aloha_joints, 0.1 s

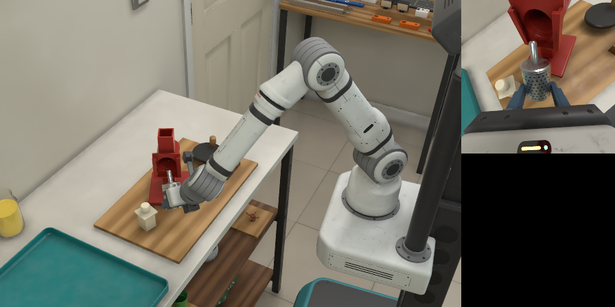R joints -43 29 111 -61 46 -46, 548 267 81, 57 -33 -76, -64 -75 -16, 50. Torso joints 459. Camera 19 1240 1112, 28 -73 -62, -93 -36 0
[-0.755, 0.513, 1.930, -1.071, 0.795, -0.799, 0.45, 0.459]

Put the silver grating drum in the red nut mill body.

[-0.706, 0.488, 1.863, -0.807, 0.767, -0.996, 0.36, 0.459]
